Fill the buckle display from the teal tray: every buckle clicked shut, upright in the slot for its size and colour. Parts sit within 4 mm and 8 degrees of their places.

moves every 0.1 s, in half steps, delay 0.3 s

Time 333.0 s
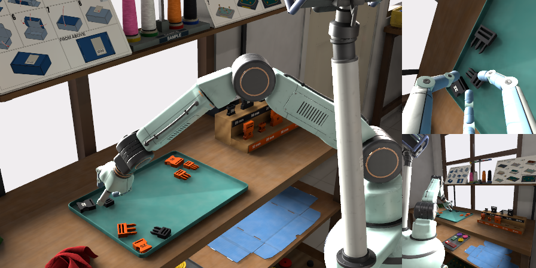C527 R429710559456579543555562444041t500471646i524514647m476514646e530614540

R501516502
R500518500
R500518500t500505500i495497499m505497500
R500510500t500510500m508495500
R500506500t500507500i495498500m504498500
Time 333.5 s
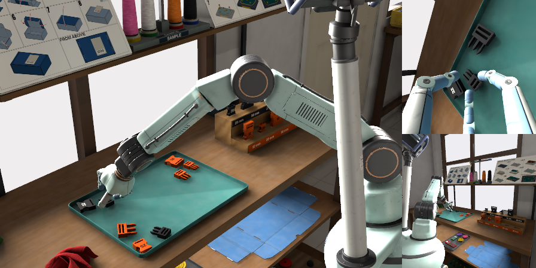C527 R429713560456579543555562444041t500471646i524514647m476514646e529615541

Rt500504500i500501500m500501500
Rt500500499i497500499m504499498
Rt500503498i493497497m508497497
Rt500506497i489495496m512495495
Rt500506498
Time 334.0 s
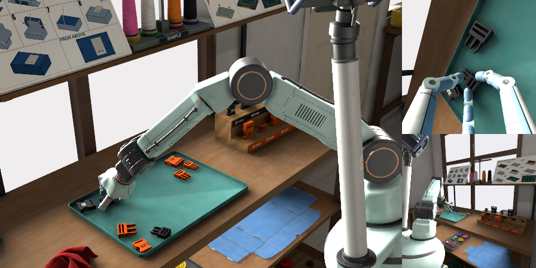C527 R429716560456579543555562444028t500480646i521511646m479510647e528617541

Rm511496496
Rm511497496
hold
Ri489498496
hold
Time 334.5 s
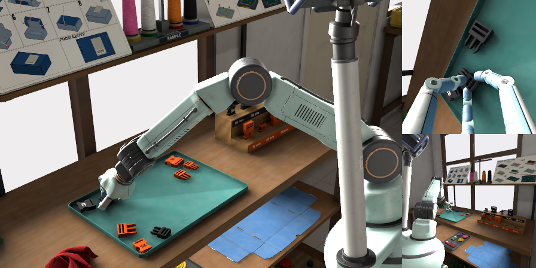C527 R429716560456579543555562444021t500486643i520508646m481507645e528617541

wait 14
R502486499
R504470502498502501500
R523456523491510502500
R545450545483522502500
R565450562473534503500
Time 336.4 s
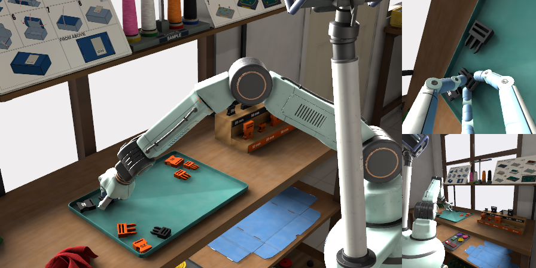C527 R429715560456579543555562444021t500486643i520507646m481506645e528616541

R578456573467542502500
R583458576466544501500
R584458578467546502500
R586460576467546505500
R586462576467546505500
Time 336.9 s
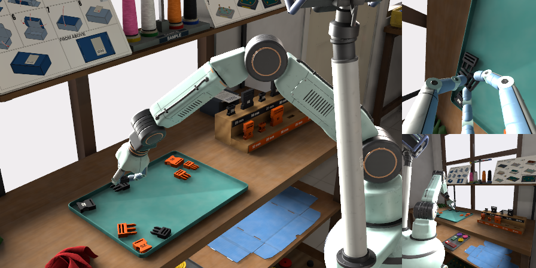C527 R442703573463585537538550422021t500486643i520507646m481506645e539603548

R587462578468548506500
R586464576471548509500
R587466575472548511500
R589466576474550512500
R589464576475550514500
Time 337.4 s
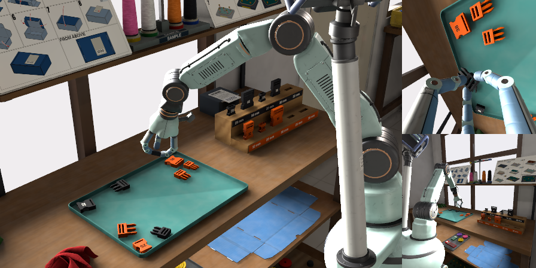C527 R466692594472593523496523403021t500486643i520507646m481506645e556590558

R586466576478550517500
R587468575479552519500
R589468576480552517500
R589470576483552520500
R587472578484550522500
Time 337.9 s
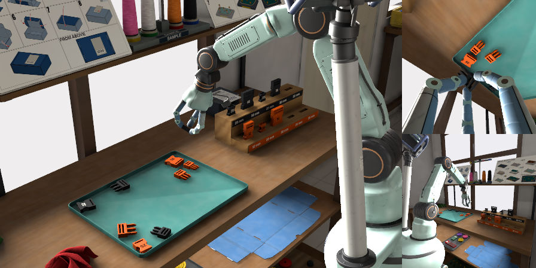C527 R490682615467593514451496413021t500486643i520507646m481506645e573582562

R588474579486552523500
R588476579487552522500
R586478579489552523500
R584480580491550526500
R585484582493550525500
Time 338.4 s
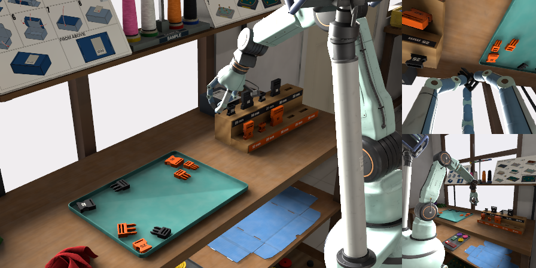C527 R513674637456588517420470449021t500486643i520507646m481506645e584578562

R584488583494550527500
R581494586495548528500
R581498589495548528500
R575508591494546529500
R568518592495544531500
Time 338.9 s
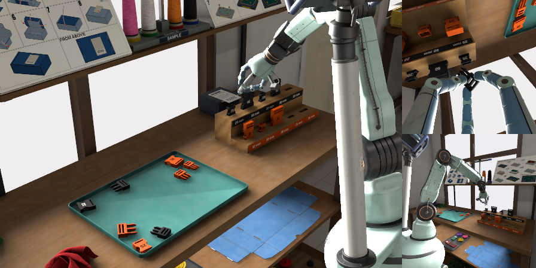C527 R537669660447578533416446493021t500486643i520507646m481506645e590578566

R551532583494542532500
R534540569492538531500
R518538545493532528500
R504528523493524522500
R498514507496512511500
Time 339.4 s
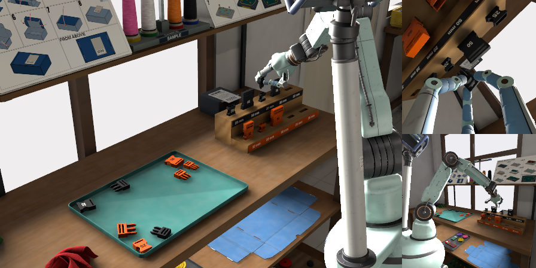C527 R556672685444566551440426529021t500486643i520507646m481506645e593584580

hold
hold
hold
R500500500
hold
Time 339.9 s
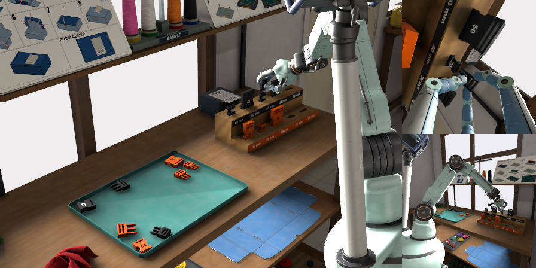C527 R558678692444560558458420543021t500486643i520507646m481506645e594588586

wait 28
R500502500
R498506501503500500500
R498510501504500502500
R498510501503500500500
R498510501
R499510498
R499512498
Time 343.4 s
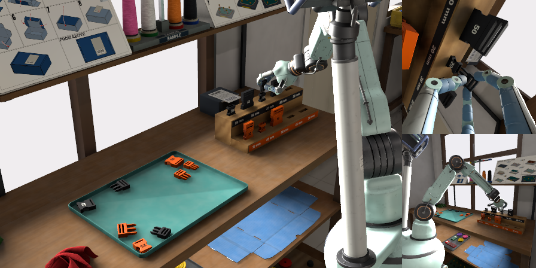C527 R558679692444558558458419541021t500486643i520507646m481506645e594588587

R500512500
R500512500
R500512500
R500510500
R500510500
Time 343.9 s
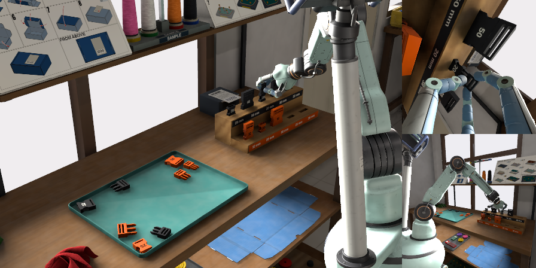C527 R558682692444558559458419541021t500486643i520507646m481506645e593590588

R500512500
R500512500
R500510500
hold
R500500500500500500500
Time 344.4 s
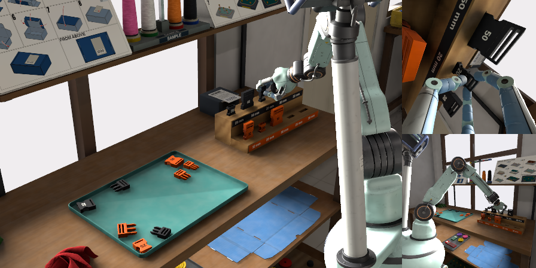C527 R558686692444558559458419541021t500486643i520507646m481506645e593591590

R500496500
R500496500
hold
hold
hold
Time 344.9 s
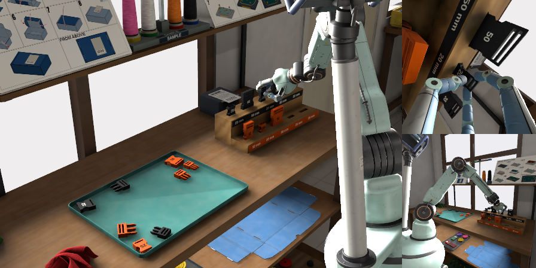C527 R558686692444558559458419541021t500486643i520507646m481506645e593591590

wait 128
R500502500
R500504500i490498496m510498496
Rt500496501i493500498m507500498
Rt500490503i499503500m500504500
Rt500487503i503506501m495507501
Ri503506501m495507501
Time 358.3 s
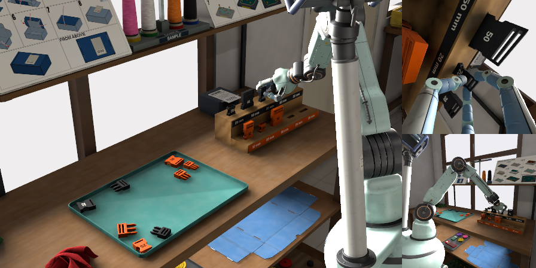C527 R558686692444558559458419541021t500486643i520507646m481506645e593591590

Ri503505501m496506501
R500498500i502502500m498502500
R500486500503500500500i501500500
R497472497506498500500m500499500
R489458478506492498500
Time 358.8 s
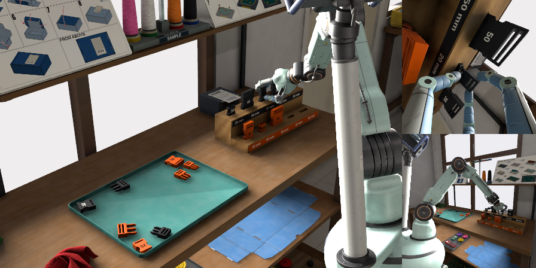C527 R558686692444558559458419541037t500473646i523513646m477513646e593591590

R477452456505486490500t500496500i503502500m497502500
R461464428504472480500
R448484407500460470500
R443500399498454467500
R441504397499452466500
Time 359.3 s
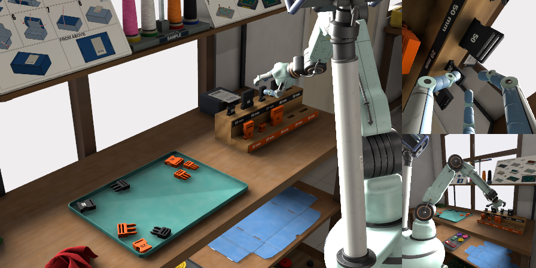C527 R556679689442557559456418536040t500473647i524514647m475514647e593586583

R443508396501450467500
R442510394501448467500
R440512396503448468500
R441512397505448469500
R442514394506446471500
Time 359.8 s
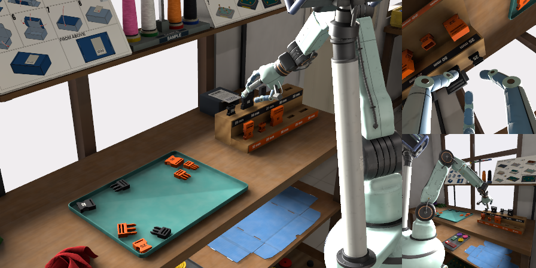C527 R540677659442574535423436507047t500469647i527516647m473516646e590579569

R441516397506446473500
R440518396507444475500
R440518396509444476500
R441518397511442479500
R441520397513442481500
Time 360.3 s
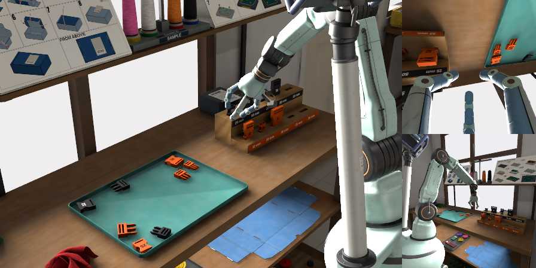C527 R525681630453587514416461463047t500469647i527516647m472516646e588576559

R443520396513442481500
R443522396514442482500
R443524396517440485500
R443524396518440487500
R443524396519442488500
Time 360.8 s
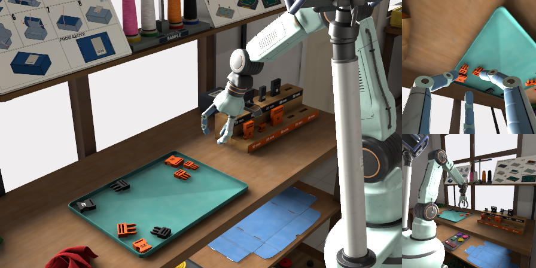C527 R509686601468595503443483420047t500469647i527516647m472516646e585576555

R443526396518442490500
R443528396519440491500
R444530397522442494500
R444532397521444497500
R443532396523442499500
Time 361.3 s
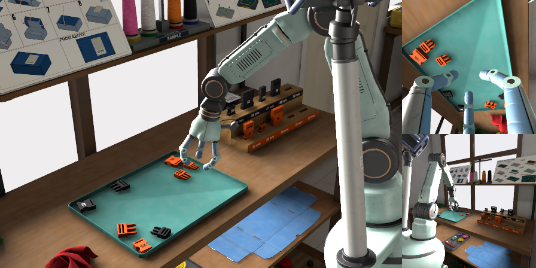C527 R494693571478597506494505400047t500469647i527516647m472516646e575579552

R447534397523444501500
R448538399523446501500
R453538411524448503500
R461536425524452506500
R474530449520460504500
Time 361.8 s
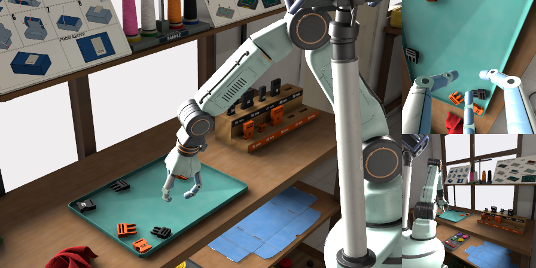C527 R479701543476596515546525415047t500469647i527516647m472516646e559585544

R486520472515472502500
R495510491508484503500
R499504498
R500500500500500500500
hold
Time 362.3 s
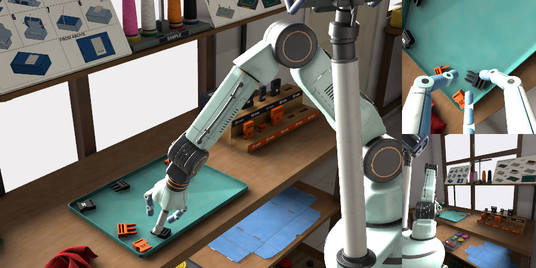C527 R470710525466591523574541447047t500469647i527516647m472516646e549592534

hold
R501506504506496510500
R501512504512492519500
R502516499509492513500
R500516497
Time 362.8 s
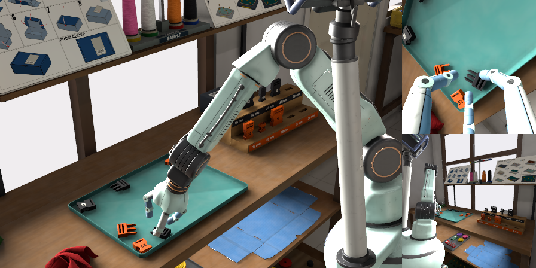C527 R470710525465591523575542449047t500469647i527516647m472516646e549592533

R500516500
R501516502t500506500i495497500m505497500
R501512502t500502499i498498499m502499499
Rt500505499i493496498m506497498
R498504501t500508497i489495496m510495496
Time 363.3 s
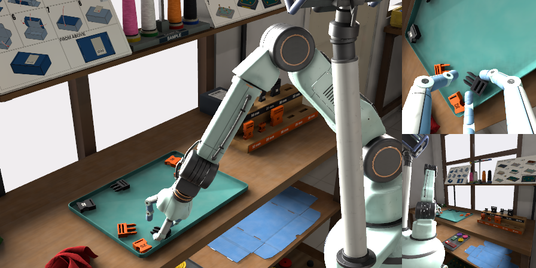C527 R470714525456586526573551455047t500469647i527516647m472516646e547593532

Rt500508498i489495497m511495497
hold
Ri491497497
hold
hold
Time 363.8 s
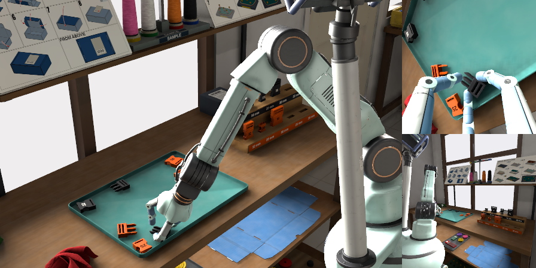C527 R470716526456586526573551455033t500477644i522511645m477511645e546594532

hold
hold
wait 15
R500486500500500503500
R503472503497502505500
R513460523493516504500
